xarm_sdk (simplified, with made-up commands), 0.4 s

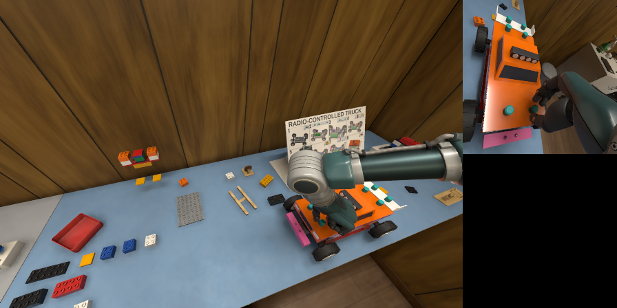R 383 -201 964, 1 -3 -100, -3 -100 3, 19, tips 15 30 125, 24 63 125, 7 64 125, -10 40 66, -21 39 60. Base. Camera 135 14 1397, 72 16 -67, 21 -98 0
arm.set_servo_cartesian([383.2, -201.3, 963.9, 178.5, -0.5, -1.5])
arm.set_gripper_position(167)
arm.move_thumb(14.7, 29.6, 125.2)
arm.move_index(24.0, 63.3, 125.5)
arm.move_middle(6.7, 63.7, 124.9)
arm.move_ring(-9.9, 40.4, 65.9)
arm.move_little(-21.1, 39.3, 59.7)
base.move(0.0, 0.0, 0.0)

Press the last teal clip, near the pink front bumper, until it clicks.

arm.set_servo_cartesian([382.1, -201.8, 953.6, 178.1, -0.4, -1.6])
arm.set_gripper_position(159)
arm.move_thumb(14.7, 30.6, 124.2)
arm.move_index(24.0, 63.1, 125.4)
arm.move_little(-20.7, 39.3, 59.7)
base.move(0.0, 0.1, 0.0)
